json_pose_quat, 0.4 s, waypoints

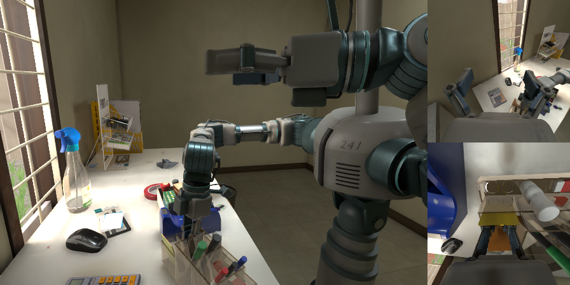R 527 21 47, 10 4 -99, -40 92 0, 12. L 511 189 443, 81 -58 -7, -58 -81 -11, 96. Base. Camera 598 492 429, -24 -93 -26, -97 24 3
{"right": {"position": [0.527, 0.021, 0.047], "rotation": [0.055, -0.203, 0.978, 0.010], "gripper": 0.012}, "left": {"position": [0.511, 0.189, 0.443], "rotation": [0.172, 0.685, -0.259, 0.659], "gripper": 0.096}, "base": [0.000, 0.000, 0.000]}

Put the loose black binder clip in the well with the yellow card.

{"right": {"position": [0.527, 0.022, 0.047], "gripper": 0.027}, "left": {"position": [0.512, 0.189, 0.442]}}
